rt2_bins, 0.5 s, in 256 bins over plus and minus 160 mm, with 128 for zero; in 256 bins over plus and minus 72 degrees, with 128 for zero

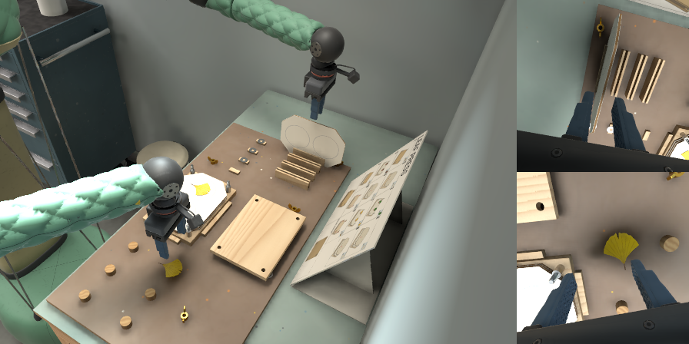R 727 -18 95, 0 0 -100, 14 -99 0, 67. L 844 508 197, 1 0 -100, 1 -100 0, 24. Base. Camera 1178 -439 888, -35 64 -69, 86 51 3

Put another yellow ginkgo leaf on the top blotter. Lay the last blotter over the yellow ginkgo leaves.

0 135 111 105 129 128 129 99 128 128 128 128 128 128 200 128 128 128
